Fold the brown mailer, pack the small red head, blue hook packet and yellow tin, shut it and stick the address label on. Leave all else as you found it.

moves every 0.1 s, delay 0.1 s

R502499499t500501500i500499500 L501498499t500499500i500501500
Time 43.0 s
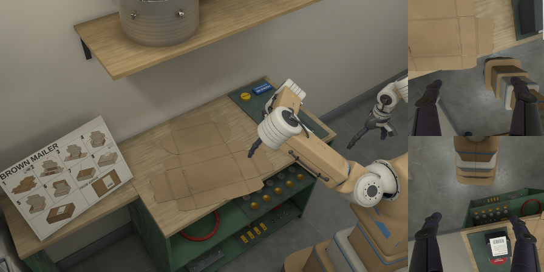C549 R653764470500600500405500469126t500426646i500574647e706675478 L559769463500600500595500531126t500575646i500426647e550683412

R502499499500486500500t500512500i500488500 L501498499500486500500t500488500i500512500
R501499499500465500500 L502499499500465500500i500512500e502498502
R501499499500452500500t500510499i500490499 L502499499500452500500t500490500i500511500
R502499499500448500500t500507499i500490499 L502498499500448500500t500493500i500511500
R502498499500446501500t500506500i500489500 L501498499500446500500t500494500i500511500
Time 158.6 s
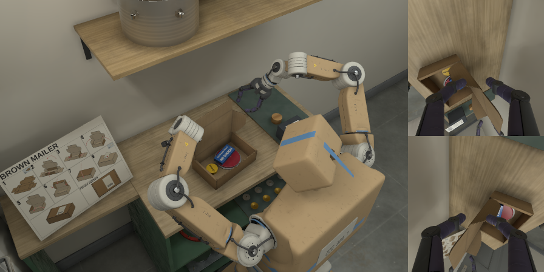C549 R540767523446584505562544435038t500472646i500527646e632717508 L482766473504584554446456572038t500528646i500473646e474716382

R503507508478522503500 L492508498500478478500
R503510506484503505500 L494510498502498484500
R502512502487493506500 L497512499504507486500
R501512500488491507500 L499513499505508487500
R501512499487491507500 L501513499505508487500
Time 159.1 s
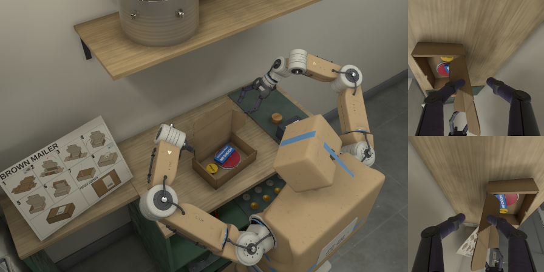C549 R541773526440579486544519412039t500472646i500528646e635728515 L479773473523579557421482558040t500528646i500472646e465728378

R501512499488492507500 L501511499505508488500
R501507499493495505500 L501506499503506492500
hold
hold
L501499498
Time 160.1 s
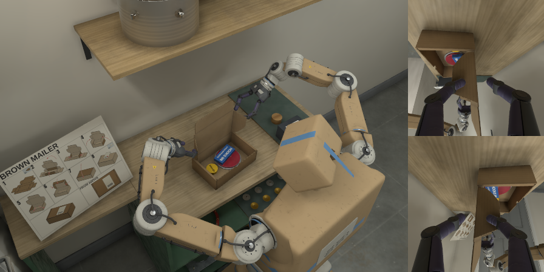C549 R537778521434566463553505415039t500472646i500527646e635737519 L484778474544566561422495562039t500528646i500472646e460739375

R486503485490499508500 L517503513507501489500
R482502485493498508500t500504501i500497501 L518502517507502492500t500495500i500504501
R480501485497498505500t500504500i500497501 L517501518505502496500t500494499i500504500e501506514
R482500486499499502500t500505500i500497501 L515500516t500494499i500504500e504501517
R486499488500499501500t500505500i500501501 L512499513501501500500t500499500i500504500e504499516
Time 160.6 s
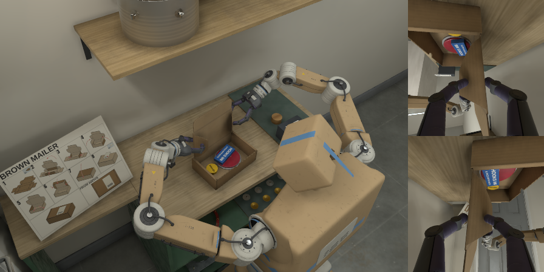C549 R528779513429553453555500416028t500477646i500523646e632747521 L492780482554553565423500564027t500522646i500478646e459747377

R489500491t500501500i500499500 L510499510500501500500t500495498i500508498
R492499494t500505498i500491497 L507499508500501500500i500506498
R494499496500499500500t500506497i500488496 L505499506t500494498i500507498
R495499498t500507498i500489497 L503499505500501500500t500494499i500506499
R497499499500499501500t500506498i500492498 L501499503i500506498
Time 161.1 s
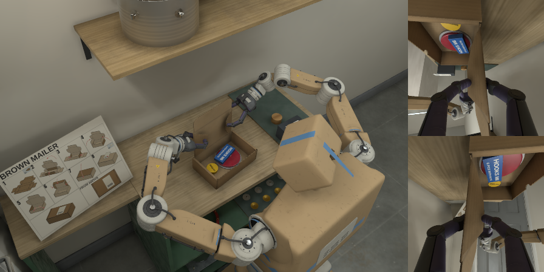C549 R523780510430553452557500418017t500483644i500516645e626747521 L496780486556553564424500565017t500518645i500484645e460747383

R498499500500499501500t500506498i500493498 L500499502500501500500t500494499i500508498
R499499500500499500500t500507498i500492498 L501499501t500494498i500509497
R500499500500499500500t500507498i500491497 L501499500501501500500t500493498i500511497
R501499499500499500500t500507499i500490497 Lt500493498i500511496
Rt500506498i500489496 L501499499500501500500t500492498i500510496
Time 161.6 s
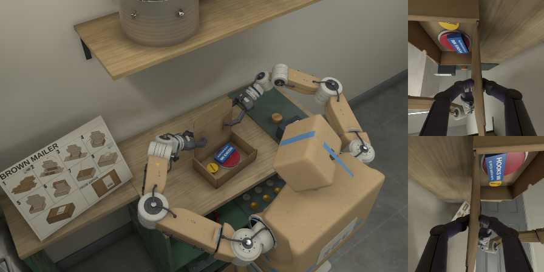C549 R521780511431552450558500419006t500489643i500511644e624747520 L496780488557553563426500567004t500512644i500491644e461747385

Rt500507498 Lt500492497i500510496
Ri500488496 Lt500492497
hold
Rt500505498i500491497 Lt500494498i500508497
Rt500502499i500497498 Lt500498499i500503499
Rt500499500i500501500 Lt500501500i500499500
Rt500497500i500503500 Lt500503500i500497500
Rt500496500i500504500 Lt500504500i500496500
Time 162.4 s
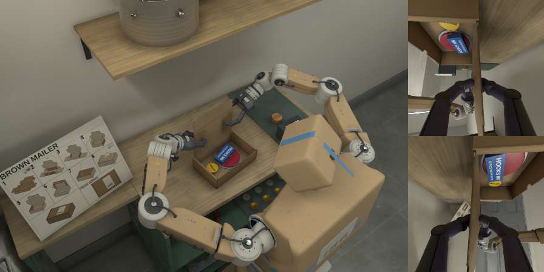C549 R521780511431552450558500419008t500488644i500512645e624747520 L496780488557553562426500568006t500513644i500490644e461747385

Ri500503500
Li500498500
hold
R503499500t500493500i500506500 L500499498t500506500i500493500
R517499504t500484501i500514501 L497499487t500515501i500484502
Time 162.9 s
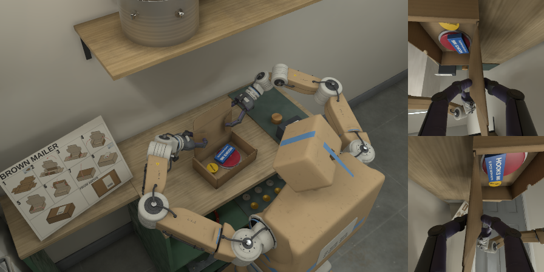C549 R521780511431552450558500419016t500484644i500517645e624747520 L496780487557553562426500568015t500517645i500485644e461747385

R532499510t500486501i500517501 L491499474t500515501i500481502
R540497520t500492501i500514500 L480497467t500508501i500484501
R538493525501500500500t500503501i500500501 L472498467499500501500t500505500i500489500
R531476517503500502500 L480510470496502504500t500512500i500488500
R523459502505501503500t500506499i500487498 L497523474492504508500i500492500
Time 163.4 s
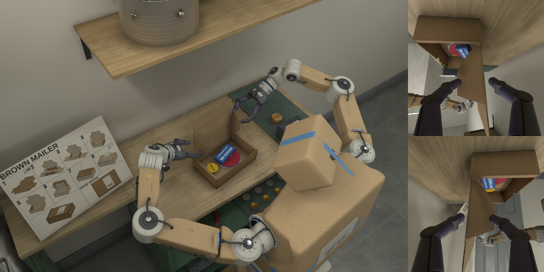C549 R538778520430553451558501418043t500472646i500532646e635746521 L486780474556554562426500567053t500533646i500463646e458747374

R512451490506502504500t500504500i500496500e517479494 L514526478490505510500
R503451484506502505500t500504500i500496500e510479493 L523524481490505511500
R491456477506502505500t500503501i500497501 L530521484489505511500
R481461472506502505500t500503500 L532518487490505509500
R475465469506502505500i500497500 L523516494494504505500
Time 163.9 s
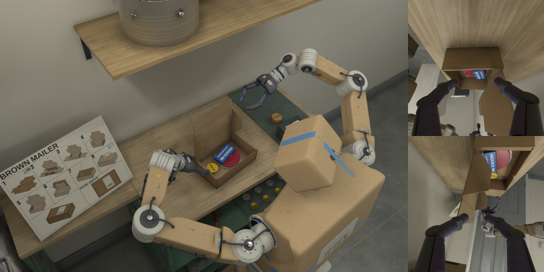C549 R538753511424551461554516417027t500479646i500523646e643735518 L498795463549575545433500574069t500543646i500457646e459743374

R472467468506502505500t500513496i500482494 L513515500497502502500
R466477468507502506500t500501500i500499500 L506513502
R461489471507502506500t500497501i500502501 L502509501
R456498472506502505500 L501506500
R455504474505503505500 L501507500t500501501i500501501
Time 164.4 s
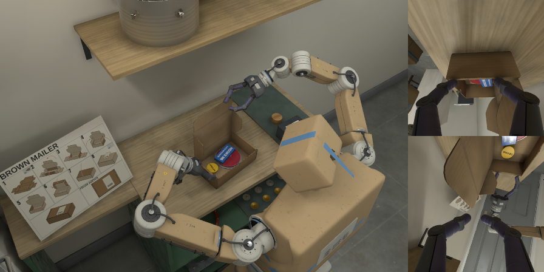C549 R521743497419549469549530418020t500481646i500518646e633730516 L501800463549576542434500575070t500543645i500456646e459745378

R455507475506503505500 L502507500
R458506477506503505500
R475503486504502504500
R492501496 Lt500502501i500502502
R501500501500500501500
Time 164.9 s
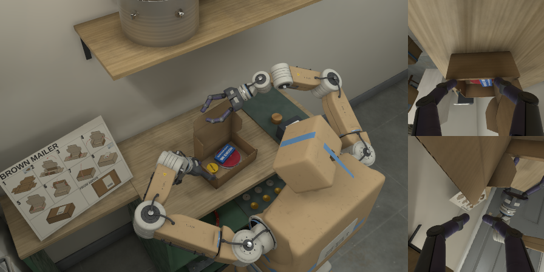C549 R501746487414546476544540420023t500480646i500520646e615729511 L501800463549576543434500575070t500542646i500456646e459745378

hold
hold
Lt500502500
Lt500503500i500502501
hold
R502498501
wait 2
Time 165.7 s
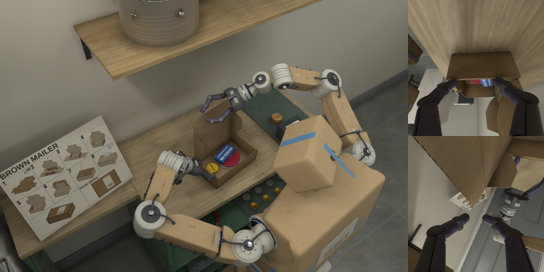C549 R501746487414545476544540419023t500480646i500520646e615729511 L501800463549576542434500575070t500543646i500457646e459745378

R502499500
hold
R497500505498500499500
R488502515496500496500 Lt500503501i500502502
R486508516495499496500t500505500i500495500
R493516509
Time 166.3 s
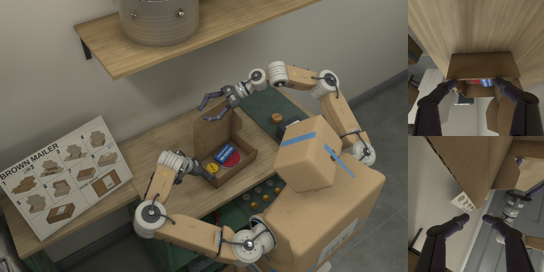C549 R498747491416547473546535418023t500480646i500520646e612729510 L501800463549576542434500575070t500543646i500457647e459745378

R501518502t500505500 Li500502501
R503512500500501500500t500505500i500495500
R502507499t500505500i500495500
Rt500505500i500495500
Rt500505500i500495500
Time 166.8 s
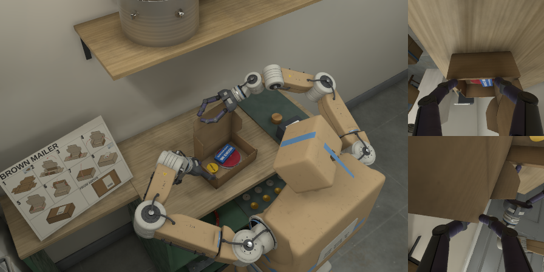C549 R497754492416548473546533418006t500489646i500512647e610734512 L501800463549576542434500575069t500543646i500457647e459745378

Rt500505500i500495500
R504499498503500502500t500503500i500500499e504498501 Lt500504500
R507500494507500506500t500510495i500484492e511500505
R508500493510500510500t500520488i500470482 Li500502500
R506501495512500512500t500527482i500460472
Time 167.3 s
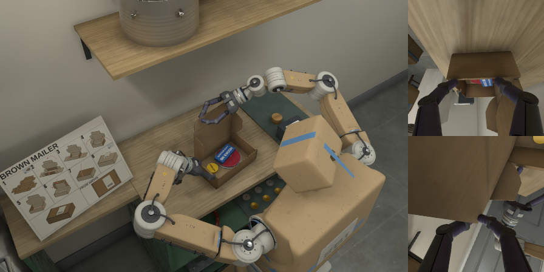C549 R499754490413543477543544421000t500493646i500509646e614734513 L501800463549576542434501575070t500544646i500457647e459745378

R505502496513500512500
R506503496513500512500
R506504496513500512500
R506505497513501511500 Lt500503500
R508509494513501511500
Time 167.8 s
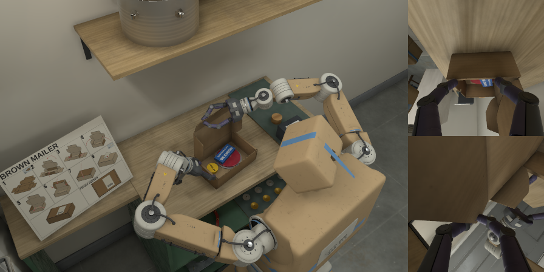C549 R500755488406530484533566433000t500493646i500509646e619738517 L501800463549576543434500575070t500544646i500457646e459745378

R512514490512501510500
R512520490510501509500
R507523495509501507500i500463474
R502525502507500506500 Li500501502
R498525506505500504500e499524504
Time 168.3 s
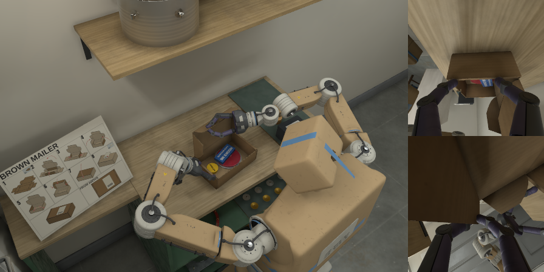C549 R504762484402516489520582447000t500494645i500506645e622747520 L501800463549576542434500575070t500544646i500457646e459745378

R495524509503500502500e497519502 Le500504503
R492524512e496518501
R496517508498501498500t500514493i500479489e495509499 L502507501500499501500
R504503498495501495500t500500501i500499499
R511493490493501492500t500498500i500501499
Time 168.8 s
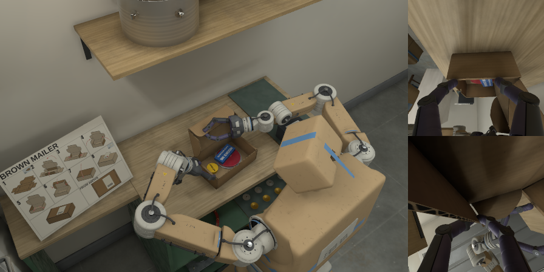C549 R502770486402515490519583448000t500492645i500509647e621754521 L501800463549576542434501575070t500544646i500457647e459745378

R513487488493502491500t500497500i500503499 Lt500502501
R514488493492501490500t500491499i500508499 Li500501501
R517492500490499488500t500476499i500523499
R517496507489498486500t500465499i500532500
R514497511488498485500t500456495i500532500
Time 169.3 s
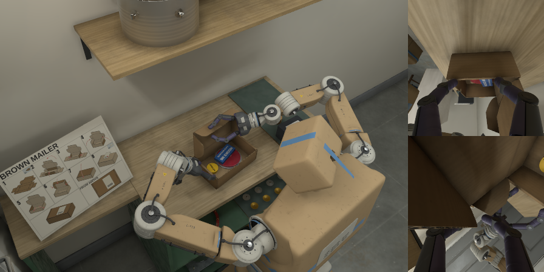C549 R509766484406532486533569436045t500467646i500529646e625743519 L501800463549576543434500575070t500543646i500457647e459745377

R510497513488498485500t500475498i500521500
R509497515489498486500t500495501
R508498516489498485500t500507503
R507498515489498485500
R506498514489498485500 Lt500503500
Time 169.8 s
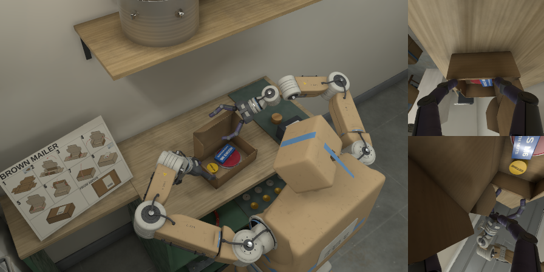C549 R514766492418552474551542425085t500448646i500550646e626737518 L501800463549576543434500575070t500543646i500457647e459745377

R506499514490499485500
R506502512490499485500
R506504509490499485500
R505506507490500485500
R504507505490500485500
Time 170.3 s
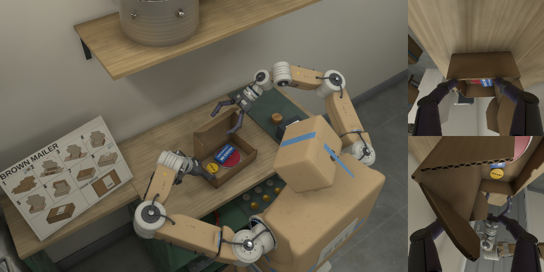C549 R517768497435566461559512420084t500449646i500550646e618732514 L501800463549576543434500575070t500544646i500457646e459745377

R503506503492500488500
hold
hold
hold
R513499489501499498500
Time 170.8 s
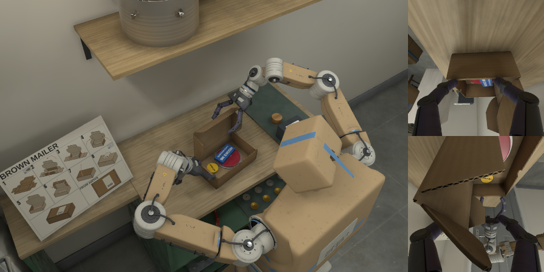C549 R518770498442569456560500420084t500449646i500550646e613731511 L501800463549576543434500575070t500544646i500457646e459745377

R523499478501498495500
R528501473500497492500e511491500
R527505473498496489500
R525509475497495488500t500502500
R522513478497495488500
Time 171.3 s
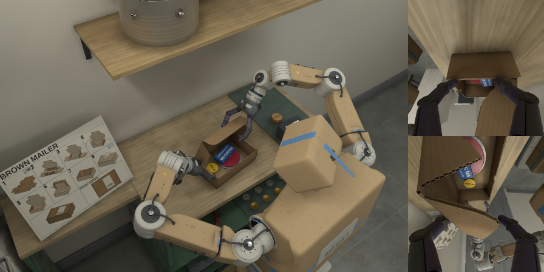C549 R529772487453575454563492423086t500447646i500550646e618728512 L501800463549576543434500575070t500544646i500457646e459745377

R518517482498495489500t500503500
R512520488500496492500t500502500i500498500
R505522495502498497500t500507500i500490500
R500523502504499502500
R496518507505499504500t500506500i500491500 Lt500503501
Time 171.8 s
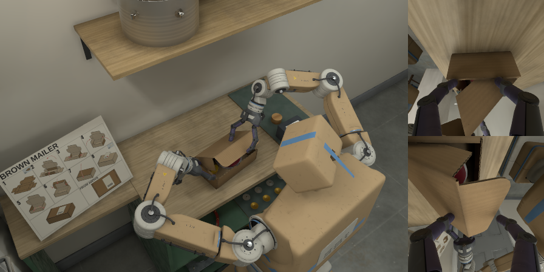C549 R535783481465581452566486427072t500454646i500543646e616731513 L501800463549576543434500575070t500544646i500457646e459745378

R495511507505500504500t500505500i500493500
R496507505506500506500t500506500i500491499
R498506503508500508500t500506500i500490499
R498506503509500509500t500505500i500489499
R498505504509501508500t500504500i500489499 Lt500503500
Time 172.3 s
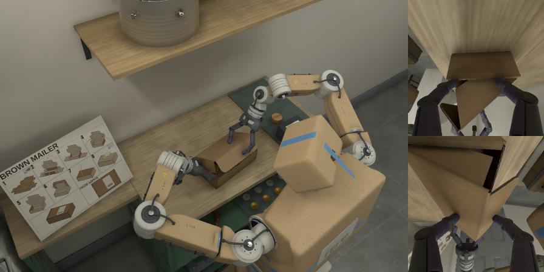C549 R532787483457582461568500426060t500462645i500539646e618732514 L501800463549576543434500575070t500544646i500457646e459745377

R497505505508501507500t500504500i500489499
R497507506506500505500i500489499
R497508505503500503500i500491499
R498509504502501503500
R500510502504501504500
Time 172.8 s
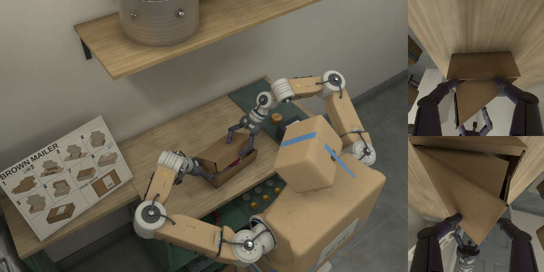C549 R530791485450581470567514427052t500466645i500535646e621734516 L501800463549576543434500575070t500544646i500457646e459745378

R502511500505500504500t500502500i500491499
R503511499504500504500t500501500
R503511497503501503500t500500501i500495500
R507510493500501498500t500499500i500498500e499499499 Lt500502500
R510508488498501493500t500499500i500500499
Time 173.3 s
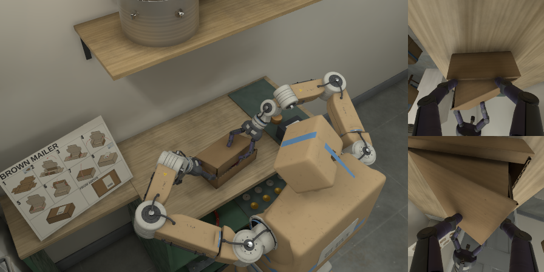C549 R532796484445580475565523428055t500465645i500537647e623737517 L501800463549576543434500575070t500544646i500457647e459745378

R511508484495501491500t500499499i500501499
R512507481493500492500
R512507482494500494500i500502500
R510506485496500496500
R506505489t500502500
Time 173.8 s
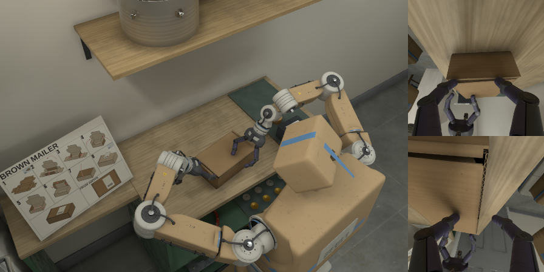C549 R537800476454584469566509426060t500461645i500538646e621737517 L501800463549576543434500575070t500544646i500457646e459745378

R503504494
R502502497499500500500
R501501499t500502501 Lt500502500
hold
hold
hold
